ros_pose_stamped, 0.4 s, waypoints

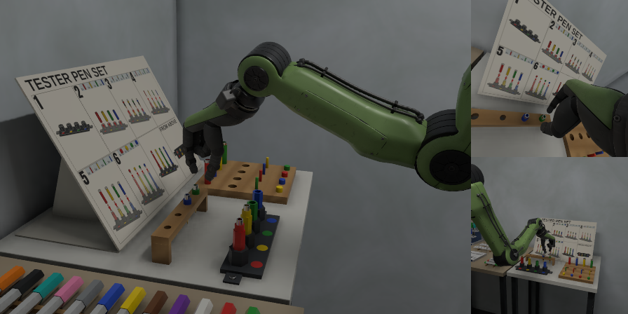R 559 -283 949, 7 -3 -100, 93 -36 8, 12, tips 15 28 124, 15 65 125, 7 43 75, -10 40 66. Camera 269 366 1208, 31 -90 -31, -94 -34 3
pose: {position: {x: 0.5592, y: -0.2830, z: 0.9492}, orientation: {x: 0.826, y: 0.563, z: 0.021, w: 0.032}}
gripper: {position: 0.0117}
thumb: {thumb_x: 0.0150, thumb_y: 0.0275, thumb_z: 0.1244}
index: {index_x: 0.0153, index_y: 0.0652, index_z: 0.1254}
middle: {middle_x: 0.0066, middle_y: 0.0432, middle_z: 0.0745}
ring: {ring_x: -0.0098, ring_y: 0.0405, ring_z: 0.0656}

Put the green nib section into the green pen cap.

pose: {position: {x: 0.5746, y: -0.2933, z: 0.9165}, orientation: {x: 0.833, y: 0.553, z: 0.012, w: 0.019}}
gripper: {position: 0.0114}
thumb: {thumb_x: 0.0152, thumb_y: 0.0274, thumb_z: 0.1244}
index: {index_x: 0.0149, index_y: 0.0653, index_z: 0.1255}
middle: {middle_x: 0.0065, middle_y: 0.0431, middle_z: 0.0745}
ring: {ring_x: -0.0098, ring_y: 0.0397, ring_z: 0.0652}
